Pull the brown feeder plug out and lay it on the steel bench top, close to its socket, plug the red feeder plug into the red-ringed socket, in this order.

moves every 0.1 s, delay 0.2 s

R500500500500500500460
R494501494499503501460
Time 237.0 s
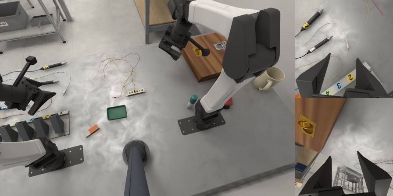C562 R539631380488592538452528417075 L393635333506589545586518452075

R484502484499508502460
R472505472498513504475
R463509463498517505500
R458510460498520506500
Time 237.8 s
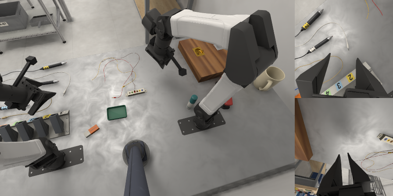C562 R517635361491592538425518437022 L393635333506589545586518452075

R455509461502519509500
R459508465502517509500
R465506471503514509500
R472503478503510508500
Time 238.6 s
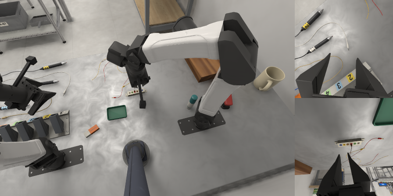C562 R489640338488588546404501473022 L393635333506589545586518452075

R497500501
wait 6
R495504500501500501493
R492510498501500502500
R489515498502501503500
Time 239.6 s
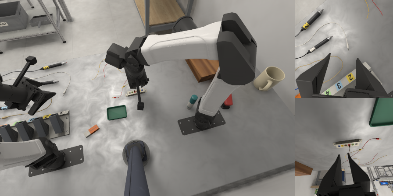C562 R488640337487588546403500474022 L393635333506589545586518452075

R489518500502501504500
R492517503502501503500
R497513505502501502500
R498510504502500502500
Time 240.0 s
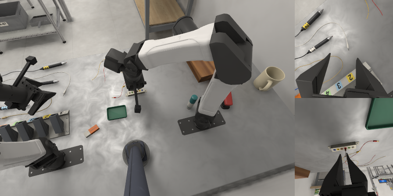C562 R484645336484586548403496474015 L393635333506589545586518452075

R499508503
hold
hold
hold
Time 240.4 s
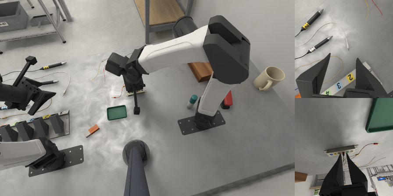C562 R483649338482585550403494475015 L393635333506589545586518452075

R501502501500500500496
hold
R501502501500500500496
R500501501500500500497
R501501500500500499497
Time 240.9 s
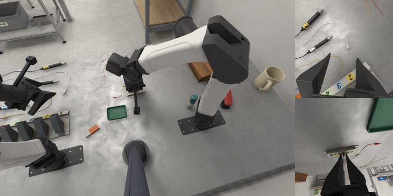C562 R483649338481585550403494475011 L393635333506589545586518452075

hold
R501501501500500499497
hold
hold
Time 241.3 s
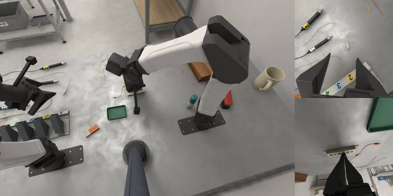C562 R483649338481585550403493475004 L393635333506589545586518452075

R501501500500500500505
hold
hold
hold
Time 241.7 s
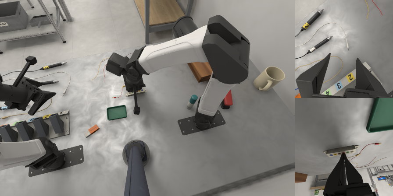C562 R483649338481585550403493475004 L393635333506589545586518452075

hold
R500496501
R499491501501500501500
R498488501501500502500
R498486502
R498483500
R499482500
R500482500500500501500
R500487499
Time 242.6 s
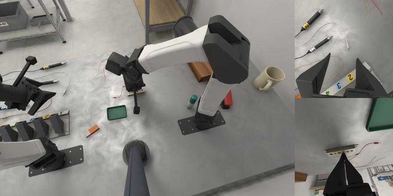C562 R483648338481585550403493475004 L393635333506589545586518452075

R501492498
hold
hold
hold
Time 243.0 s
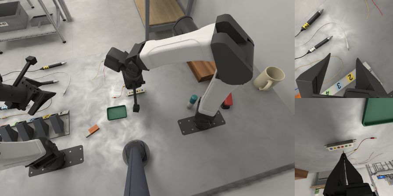C562 R483643338481585550403493475004 L393635333506589545586518452075

R500498503495500504500
R501499508489500509500
R502500512485500514500
R503502514482500517500
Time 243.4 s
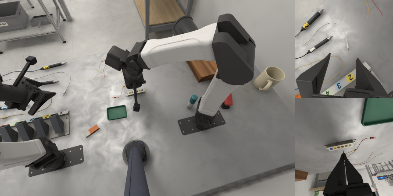C562 R483643339478586546404489475004 L393635333506589545586518452075

R504503514482499520500
R504504515484498522500
R504506513486497523500
R503509512488496524500
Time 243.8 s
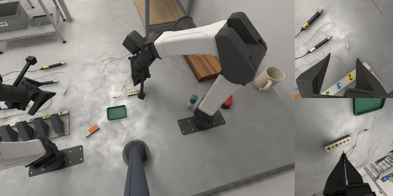C562 R484644345457586526410461481004 L393635333506589545586518452075

R503513509491496525500
R504516505494495525500
R504515501496496518500
R502512499498498509500
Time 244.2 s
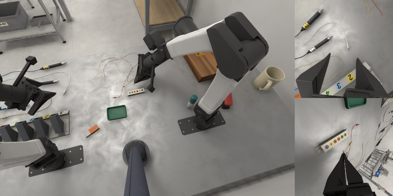C562 R485648350429569512430431484004 L393635333506589545586518452075

R500509499
R500508498
R501506498
R501504498
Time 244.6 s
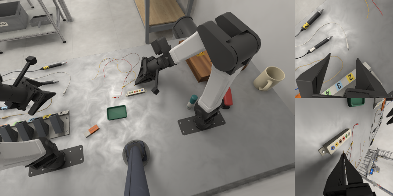C562 R486652350420560509439422483004 L393635333506589545586518452075

hold
hold
R501503498499500499510
hold
hold
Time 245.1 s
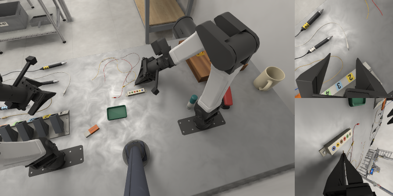C562 R486652350420560509439422483006 L393635333506589545586518452075

hold
hold
hold
hold
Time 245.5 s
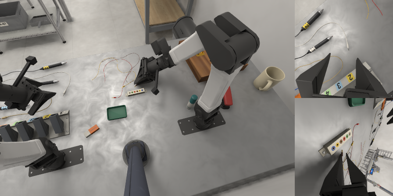C562 R486652350420560509440422483013 L393635333506589545586518452075

hold
hold
hold
R505503498
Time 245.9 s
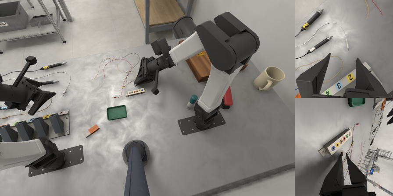C562 R486652350420560509440422483013 L393635333506589545586518452075

R508502497500500499500
R511502496
R513502497
R514500497
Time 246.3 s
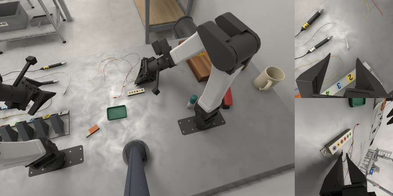C562 R487652350420560510440422483014 L393635333506589545586518452075

R514496498499499499508
R510485499501498499500
R504474499505495498500
R490471492515487496500
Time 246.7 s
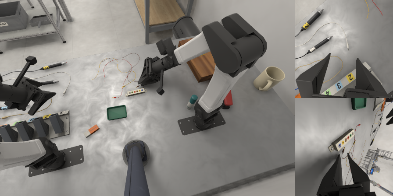C562 R492651349421560509439423483022 L393635333506589545586518452075

R478477486523479495500
R470488479527474494500
R468496479527473494500
R467498480528472495500
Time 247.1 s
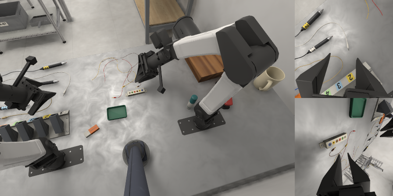C562 R486642345423563506441433455022 L393635333506589545586518452075

R465498481529472497500
R465499479529472498500
R467500477528473498500
R471501480524476498500
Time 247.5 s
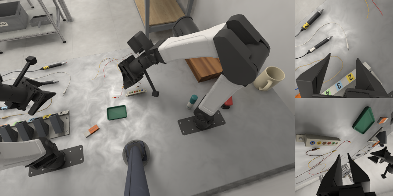C562 R473641337425566503463462415022 L393635333506589545586518452075

R477501485519481499500
R482500488515485500500
R487500492511489501500
R491499496
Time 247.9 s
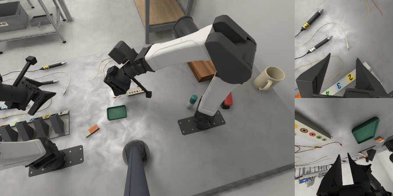C562 R463642330427568501491491401022 L393635333506589545586518452075

R495499499503498501500
hold
hold
hold
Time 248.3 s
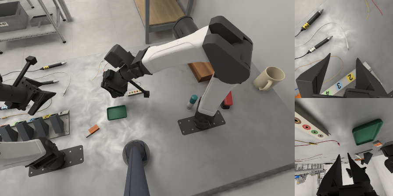C562 R461642328426568500498499400022 L393635333506589545586518452075

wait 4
R499505504501500500496
R499512507502501500500
R499519507502501500497
R500522507502501501500
R501519504502500501500
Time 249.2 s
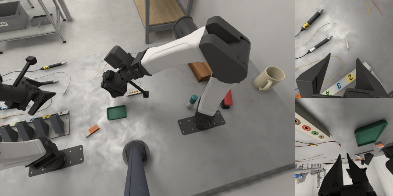C562 R460644329426567501498500400014 L393635333506589545586518452075

R501514500
R501509500501500500500
R501507501501500500500
hold
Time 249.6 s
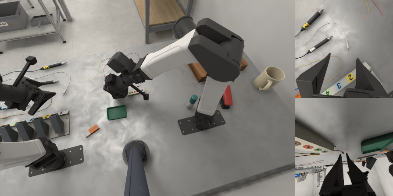C562 R460650330425566502498501400014 L393635333506589545586518452075

hold
R500500504501501500500
R498497506501501501500
R497498504
R498501504
R500503503500500500500
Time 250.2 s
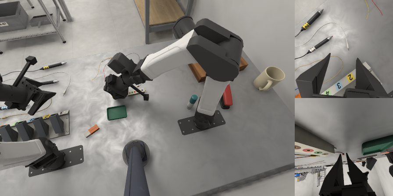C562 R460651331425566503498502400014 L393635333506589545586518452075

R502505502500500499500
R503505501500501498500
hold
hold
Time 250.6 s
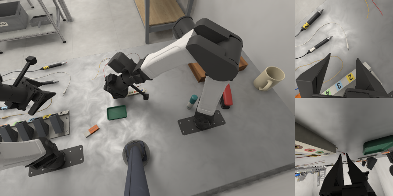C562 R460651331425566503498502400014 L393635333506589545586518452075

R503506502500500498495
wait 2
R503505501500501498497
hold
R503505501500501498497
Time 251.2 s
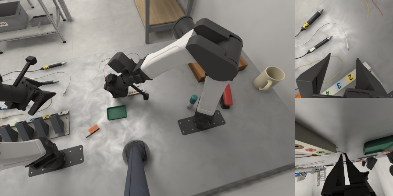C562 R460651331425566503498502400004 L393635333506589545586518452075

hold
hold
R503506501500500498504
hold
hold
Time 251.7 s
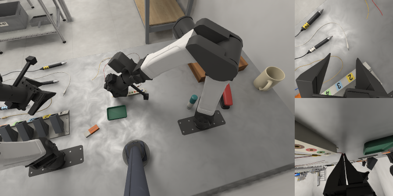C562 R460651331425566503498502400004 L393635333506589545586518452075

R503505500500501498500
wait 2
R496501500500501499500
R488497499500500500500
R481494500
R479491501
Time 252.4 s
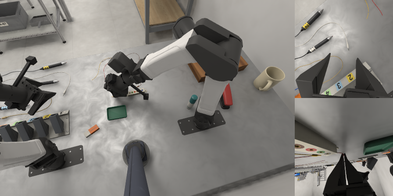C562 R460651331425566503498502400004 L393635333506589545586518452075

R482486501500501501500
R487480501
R495475501
R501472502
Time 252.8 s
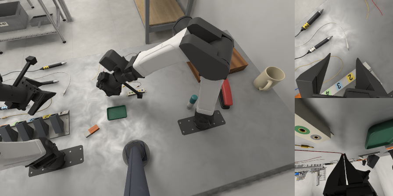C562 R452647331424565503498502400004 L393635333506589545586518452075

R503478501
hold
R499495501501500501500
R499496501
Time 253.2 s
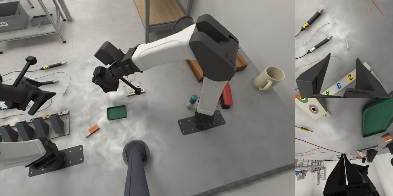C562 R452639332424565503498502400004 L393635333506589545586518452075

hold
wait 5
R504493501507497497500
R509490500515493492500
R513486500522490488500
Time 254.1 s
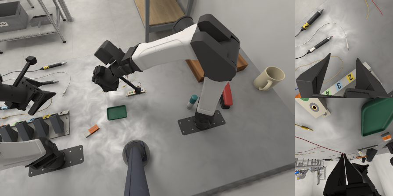C562 R452638332425566503498503400004 L393635333506589545586518452075

R515485500526487485500
R518485501528485484500
R519487501528484483500
R522491501528483482500
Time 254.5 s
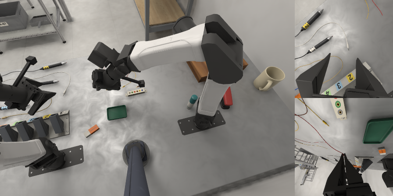C562 R458635332437576514516531406004 L393635333506589545586518452075

R522494501527483481500
R523496502526482481500
R524499502526481480500
R525502503525481480500
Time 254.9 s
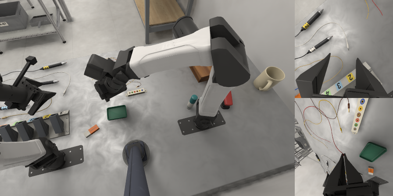C562 R466633332453583531547553430004 L393635333506589545586518452075

R524503502525481479500
R522504503525480479500
R520506503524480480500
R519510503524480479500
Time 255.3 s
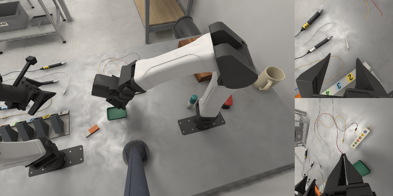C562 R475634332467581548577553465004 L393635333506589545586518452075

R518512502524481478500
R514510502521483481500
R510509502517486485500
R505508501513490489500
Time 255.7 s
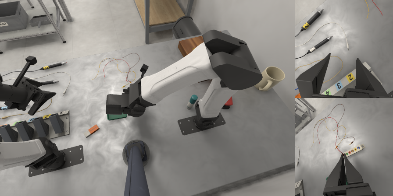C562 R483638333475572565595531502004 L393635333506589545586518452075

R502507500509493491500
R500504500505496495500
R500502500
hold
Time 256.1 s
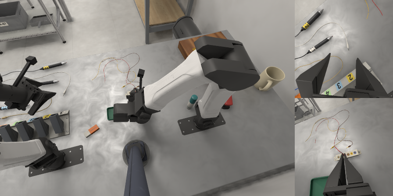C562 R486641333477565572597515517003 L393635333506589545586518452075

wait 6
R499503501500500499500
R498505502499500498500
R497506502499500497500
R496506503499501497500
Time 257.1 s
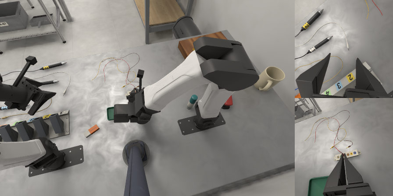C562 R486641334478565572597514517004 L393635333506589545586518452075

R496506503499501497500
R497506502498501497500
R499505501
hold
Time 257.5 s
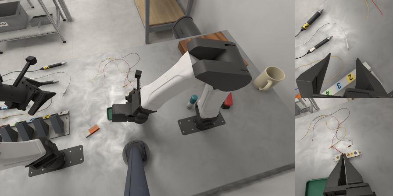C562 R485644335481567572598511517004 L393635333506589545586518452075

R500502500
hold
hold
hold
hold
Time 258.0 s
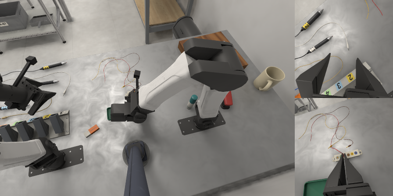C562 R484645335482568571598510516004 L393635333506589545586518452075

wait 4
R501503501499500499505
R501505501
R501505500
R501505500
R501505501
R501507499499500499500
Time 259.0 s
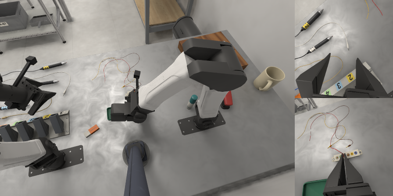C562 R485646335482568571598509516004 L393635333506589545586518452075

R502508499498500498500
R504511499497500497500
R505514497496499496500
R506516497494499495500
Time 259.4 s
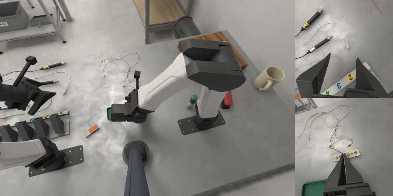C562 R485647335482568571598509516004 L393635333506589545586518452075

R507516497
R507515496495500495500
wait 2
R511523495492500492500
R514531492489499490500
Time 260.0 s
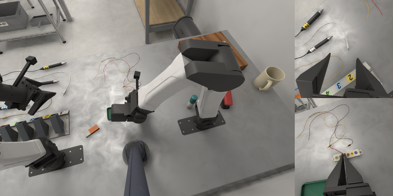C562 R484647335482569570598509516004 L393635333506589545586518452075

R518536489487499488500
R522541486484499486500
R525546484482499484500
R528549483481500484500
